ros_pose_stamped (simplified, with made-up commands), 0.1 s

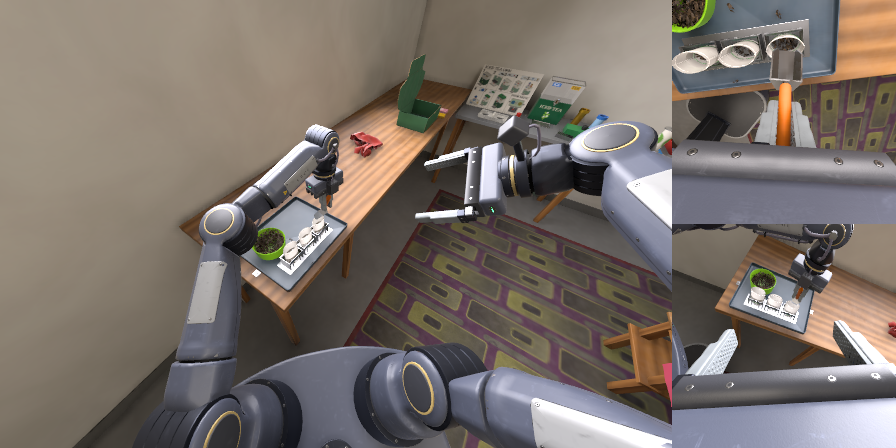R 348 -229 434, 53 61 -59, 84 -43 33, 110. L 576 -59 198, -4 -3 -100, 54 -84 0, 13. Base. Camera 49 10 719, 64 -12 -76, -17 -98 2
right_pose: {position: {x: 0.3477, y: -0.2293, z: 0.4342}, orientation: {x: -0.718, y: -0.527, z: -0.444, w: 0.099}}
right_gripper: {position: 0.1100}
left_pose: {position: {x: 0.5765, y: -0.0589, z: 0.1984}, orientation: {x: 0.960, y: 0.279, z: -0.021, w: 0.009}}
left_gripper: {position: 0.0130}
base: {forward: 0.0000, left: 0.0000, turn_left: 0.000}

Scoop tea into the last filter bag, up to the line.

right_pose: {position: {x: 0.3477, y: -0.2293, z: 0.4341}, orientation: {x: -0.718, y: -0.527, z: -0.444, w: 0.099}}
left_pose: {position: {x: 0.5742, y: -0.0552, z: 0.1986}, orientation: {x: 0.962, y: 0.271, z: -0.020, w: 0.010}}
left_gripper: {position: 0.0001}
base: {forward: 0.0001, left: -0.0002, turn_left: 0.000}
